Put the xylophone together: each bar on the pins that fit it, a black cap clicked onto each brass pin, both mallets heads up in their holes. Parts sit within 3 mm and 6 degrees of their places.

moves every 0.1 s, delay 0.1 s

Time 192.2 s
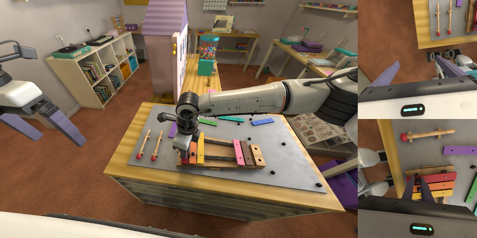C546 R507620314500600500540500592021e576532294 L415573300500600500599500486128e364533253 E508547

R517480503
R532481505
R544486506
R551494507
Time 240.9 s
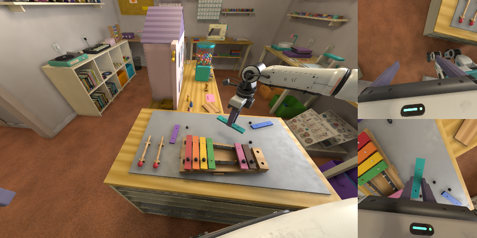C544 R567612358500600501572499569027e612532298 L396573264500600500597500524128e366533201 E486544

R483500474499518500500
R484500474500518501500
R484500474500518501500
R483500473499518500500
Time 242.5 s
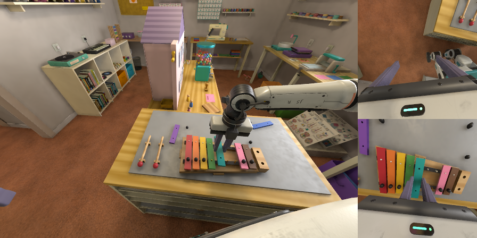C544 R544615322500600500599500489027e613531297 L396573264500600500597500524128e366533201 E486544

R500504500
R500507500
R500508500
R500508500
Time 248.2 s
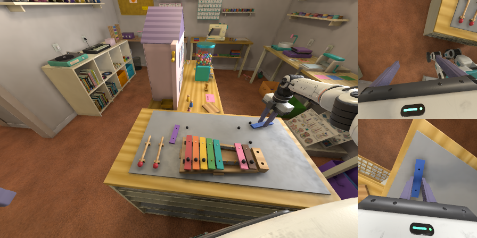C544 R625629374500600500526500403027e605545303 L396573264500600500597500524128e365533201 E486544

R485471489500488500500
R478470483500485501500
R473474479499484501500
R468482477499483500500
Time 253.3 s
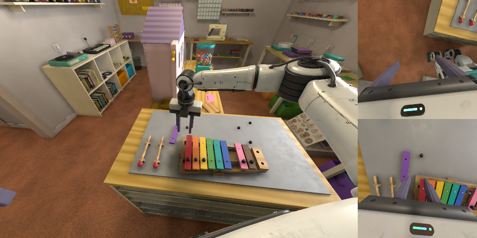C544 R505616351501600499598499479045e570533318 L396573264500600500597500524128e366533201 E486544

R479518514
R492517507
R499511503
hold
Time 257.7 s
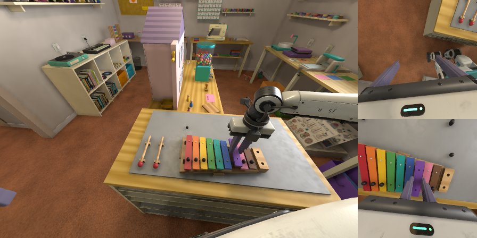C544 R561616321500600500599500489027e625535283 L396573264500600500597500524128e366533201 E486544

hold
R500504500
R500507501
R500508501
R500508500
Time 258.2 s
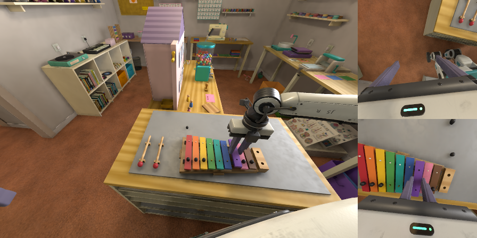C544 R561617321500600500599500489027e625535283 L396573264500600500597500524128e366533201 E486544

R500508500
R500508500500500500518
hold
hold
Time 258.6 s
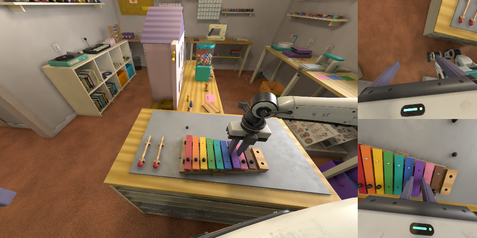C544 R561621321500600500599500489027e624536284 L396573264500600500597500524128e366533201 E486544

hold
hold
hold
hold
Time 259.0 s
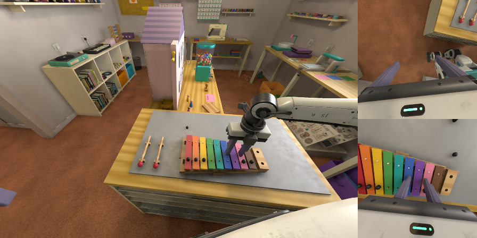C544 R561621321500600500599500489045e624536284 L396573264500600500597500524128e366533201 E486544

hold
R499493501
R495486505500500500485e497492504
R484487516
R473492527
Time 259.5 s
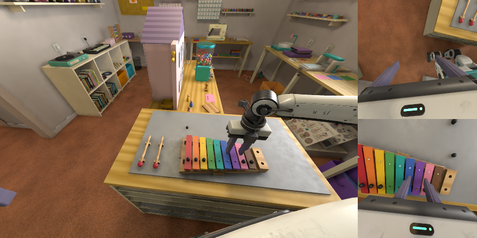C544 R560618322500600500599500489045e624534285 L396573264500600500597500524128e365533201 E486544

R466496534
R463499536
R463500537
R463500537e459497529
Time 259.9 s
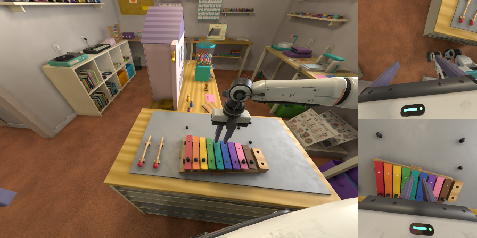C544 R546616336500600499599500489030e610532300 L396573264500600500597500524128e366533201 E486544

R463500537e457498526
R463499538e455501523
R463501538
R464504537
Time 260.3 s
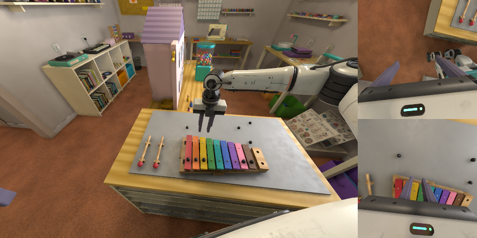C544 R530616352500600499599500489030e590531312 L396573264500600500597500523128e366533201 E486544

R467511533
R472517529
R483519519
R493517509
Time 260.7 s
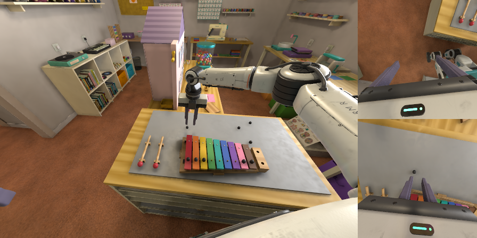C544 R515620367500600499599500489030e569536318 L396573264500600500597500524128e366533201 E486544

R499510503
R501504501
hold
hold
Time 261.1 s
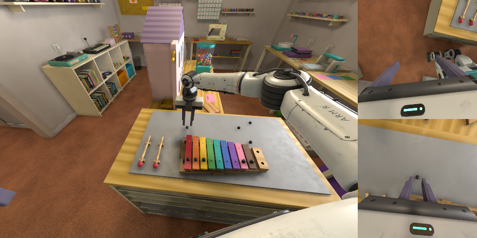C544 R513624369500600500599500489030e565539318 L396573264500600500597500523128e365533201 E486544

R500508501
R499515502
R500517501
R501515500
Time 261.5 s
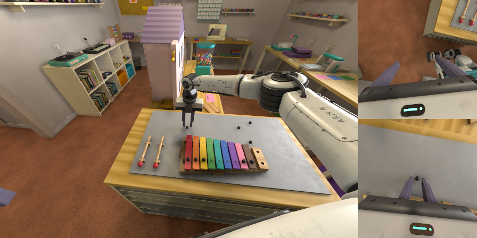C544 R513628370500600500599500489030e564541318 L396573264500600500597500524128e366533201 E486544

R500509500
hold
hold
R500500500500500500470
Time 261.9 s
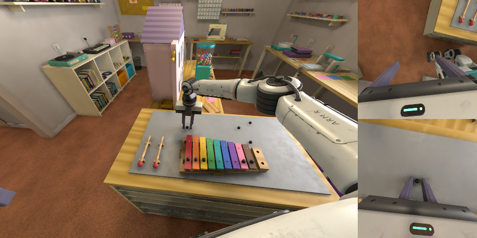C544 R513632370500600500599500489030e563544318 L396573264500600500597500524128e366533201 E486544

hold
hold
hold
hold
hold
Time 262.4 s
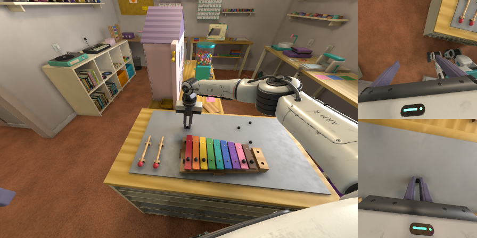C544 R513632370500600500599500489014e563544318 L396573264500600500597500524128e366533201 E486544

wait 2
R500492500
R501484498
R504475490
R508469481
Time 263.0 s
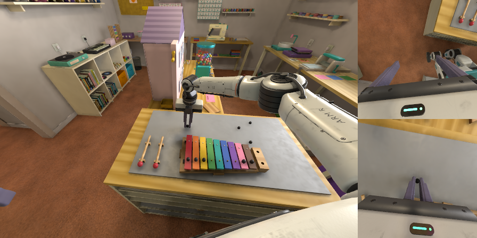C544 R513627369500600500599500489014e565542318 L396573264500600500597500524128e366533201 E486544

R512468470
R515473462
R517482457e535483490
R518491454e534487488
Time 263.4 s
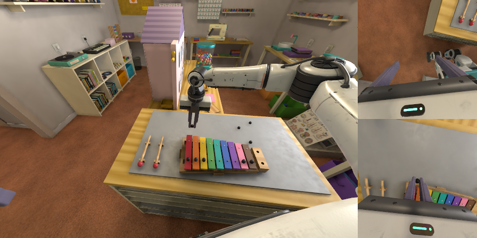C544 R519614355500600501599500489014e579533316 L396573264500600500597500523128e366533201 E486544

R519497452e532492487
R519500452
R519501452
R519501453
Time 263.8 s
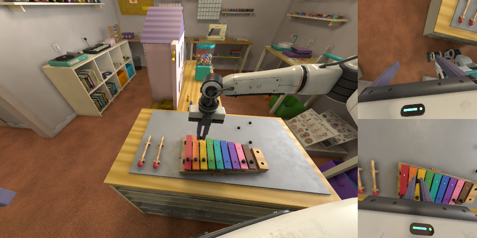C544 R527613334500600501599500489014e594528310 L396573264500600500597500524128e366533201 E486544

R518502455
R516504459
R511508472
R506510485
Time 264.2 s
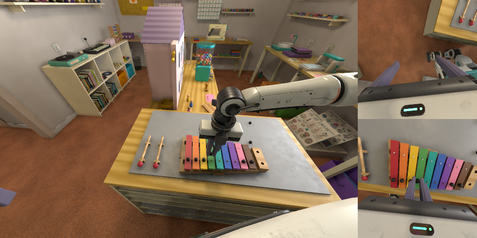C544 R534614315500600501599500489014e606529303 L396573264500600500597500524128e365533201 E486544

R502506494
R500502499
R500501500
hold
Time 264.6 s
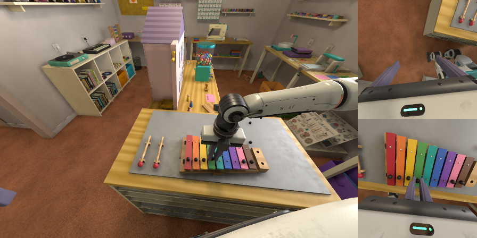C544 R535617313500600500599500489014e607531302 L396573264500600500597500524128e366533201 E486544

hold
hold
R500504501
R500508501
R500509500e497500502
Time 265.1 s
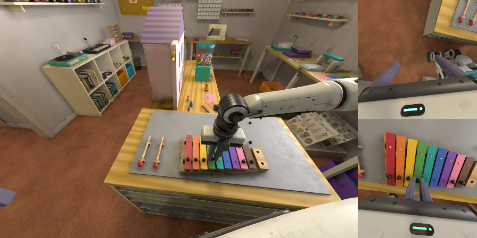C544 R535618313500600500599500489014e607531302 L396573264500600500597500524128e366533201 E486544

R500507500500500500510
R500504500500500500507
hold
R500500500
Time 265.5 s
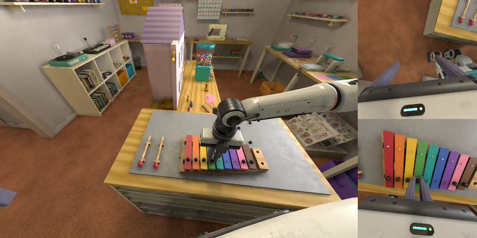C544 R535621313500600500599500489014e606532303 L396573264500600500597500524128e366533201 E486544

hold
hold
R500500500
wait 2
R500492500
R502484502500500500509
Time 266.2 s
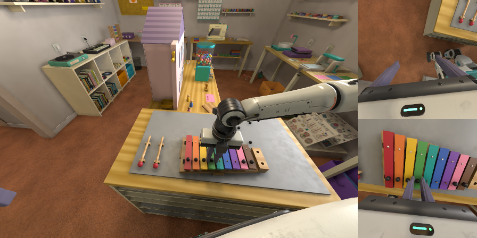C544 R535621313500600500599500489021e606532303 L396573264500600500597500524128e366533201 E486544

R511480512
R522480523
R530486531
R535494537
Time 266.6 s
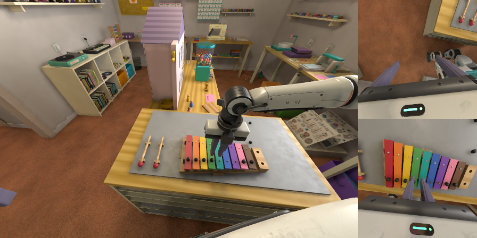C544 R540613318500600500599500489028e611529299 L396573264500600500597500524128e366533201 E486544

R537498539
R537500538
R537500538e505499494
R537500539
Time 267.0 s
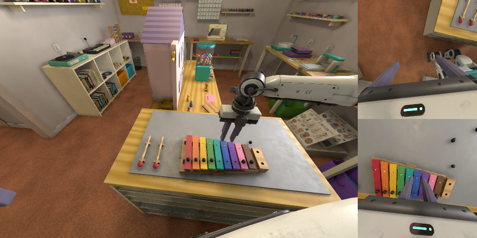C544 R556611335500600499599500489030e617531293 L396573264500600500597500524128e366533201 E486544

R537500539
R537501539
R536506538
R534512537
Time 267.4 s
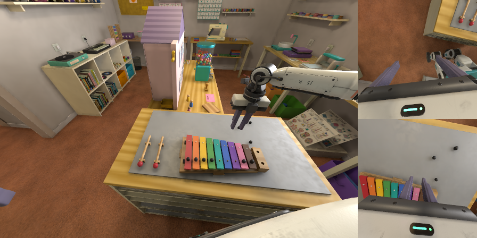C544 R573611352500600499599500489030e617531293 L396573264500600500597500524128e365533201 E486544

R530521532
R524527526
R515526516
R506520508
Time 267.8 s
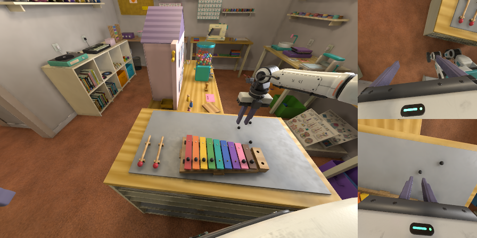C544 R587619366500600499599500489030e612534298 L396573264500600500597500524128e365533201 E486544

R501511503
hold
hold
hold
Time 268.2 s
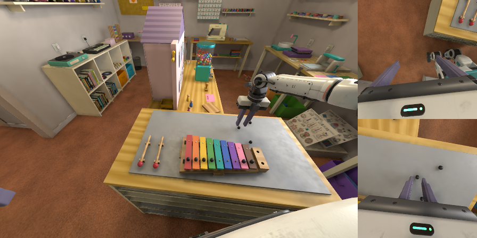C544 R589624368500600500599500489030e611537299 L396573264500600500597500524128e366533201 E486544

R500508501
R500516502
R500518502
R499515501
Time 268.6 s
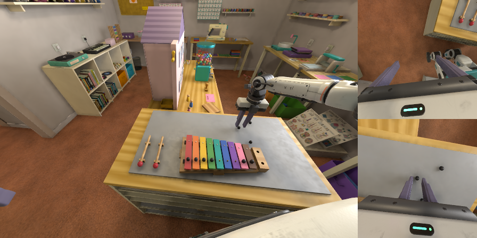C544 R589628368500600500599500489030e610538300 L396573264500600500597500524128e366533201 E486544

R499508500e497500503
hold
hold
R500500499500500500470
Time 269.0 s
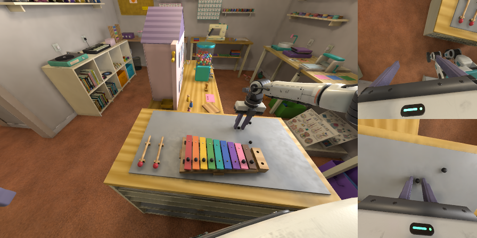C544 R588632369500600500599500489030e609539301 L396573264500600500597500524128e366533201 E486544

hold
hold
hold
hold
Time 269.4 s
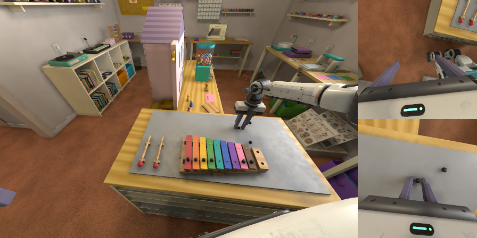C544 R588632368500600500599500489027e609539301 L396573264500600500597500524128e366533201 E486544

hold
hold
hold
R500493500
R499484499
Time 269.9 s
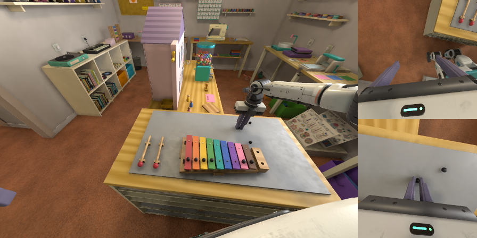C544 R588632368500600500599500489014e609539301 L396573264500600500597500524128e366533201 E486544

R494475492
R487469484
R481469475
R476473469
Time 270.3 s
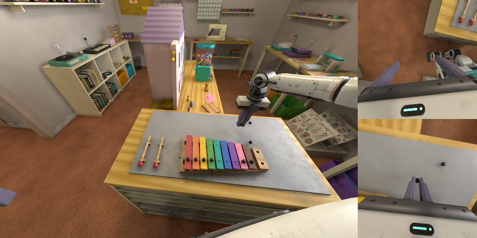C544 R586622365500600500599500489014e613535297 L396573264500600500597500524128e366533201 E486544

R472482464
R469491461
R468497460
R468499460e504498495
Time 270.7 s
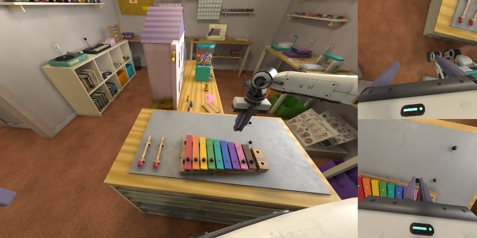C544 R573613350501600501599500489014e619532291 L396573264500600500597500524128e366533201 E486544

R469500460e501496498
R469501460
R468500460
R468501461
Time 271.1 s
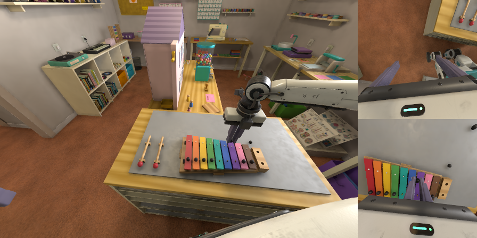C544 R557613330500600501599500489014e620531290 L396573264500600500597500524128e366533201 E486544

R471503463
R474504467
R482507477
R490509488
